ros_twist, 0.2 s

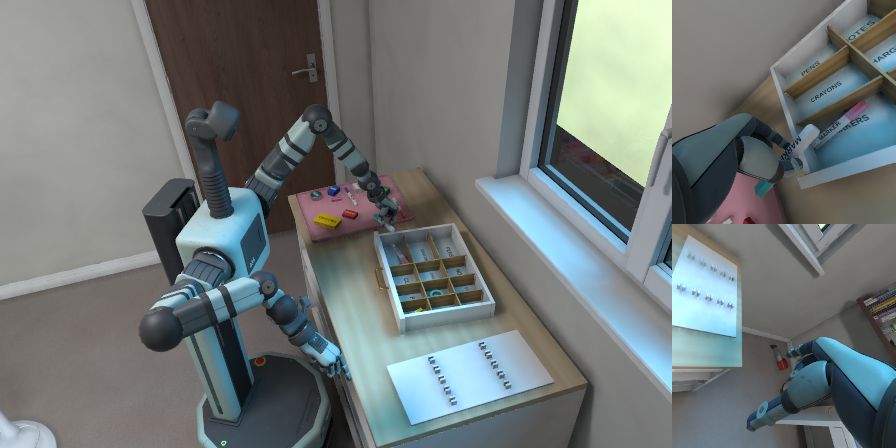R 441 -332 992, 1 0 -100, 97 -25 1, 61, tips 13 -11 103, 12 90 104, 5 37 62, -8 34 55. L 436 411 861, -15 -18 -97, -72 -65 23, 6, tips 13 -26 104, 13 -51 106, 6 -37 54, -8 -35 49. Base. Camera 742 -1071 2025, -25 76 -60, 96 25 -9

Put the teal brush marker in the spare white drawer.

right_twist: {linear: {x: 0.000, y: 0.000, z: 0.000}, angular: {x: 0.00, y: 0.00, z: 0.00}}
right_gripper: {position: 0.061}
right_thumb: {thumb_x: 0.000, thumb_y: 0.000, thumb_z: 0.000}
right_index: {index_x: 0.000, index_y: 0.000, index_z: 0.000}
right_middle: {middle_x: 0.000, middle_y: 0.000, middle_z: 0.000}
right_ring: {ring_x: 0.000, ring_y: 0.000, ring_z: 0.000}
left_twist: {linear: {x: 0.087, y: -0.191, z: -0.001}, angular: {x: -0.11, y: 0.07, z: -0.68}}
left_gripper: {position: 0.000}
left_thumb: {thumb_x: 0.000, thumb_y: 0.000, thumb_z: 0.000}
left_index: {index_x: 0.000, index_y: 0.000, index_z: 0.000}
left_middle: {middle_x: 0.000, middle_y: 0.000, middle_z: 0.000}
left_ring: {ring_x: 0.000, ring_y: 0.000, ring_z: 0.000}
cmd_vel: {linear: {x: 0.000, y: 0.000}, angular: {z: 0.00}}
